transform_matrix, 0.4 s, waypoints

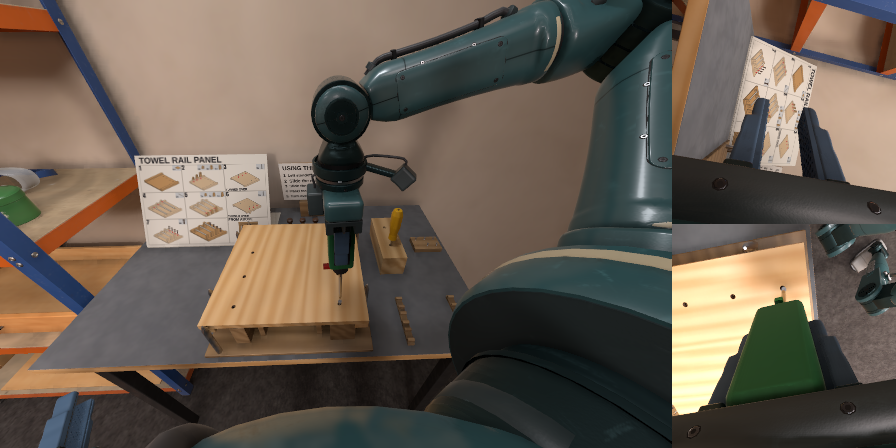R 333 -196 277, -1 0 -100, -90 44 1, 42. L 395 236 111, 100 -2 -2, 2 1 100, 26. Base. Head -32 38. Camera 103 -45 541, 67 -42 -62, -53 -85 0
right matrix: -0.445 -0.896 -0.010 0.333 -0.896 0.445 -0.004 -0.196 0.008 0.007 -1.000 0.277; gripper: 0.042
left matrix: 0.020 0.018 1.000 0.395 1.000 0.012 -0.020 0.236 -0.012 1.000 -0.017 0.111; gripper: 0.026
base: 0.000 0.000 0.000
head: -0.559 0.665

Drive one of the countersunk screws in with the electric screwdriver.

right matrix: -0.234 -0.972 -0.001 0.333 -0.972 0.234 0.012 -0.198 -0.011 0.004 -1.000 0.272; gripper: 0.032
left matrix: 0.020 0.017 1.000 0.395 1.000 0.011 -0.020 0.236 -0.012 1.000 -0.017 0.112
base: 0.000 0.000 -0.001
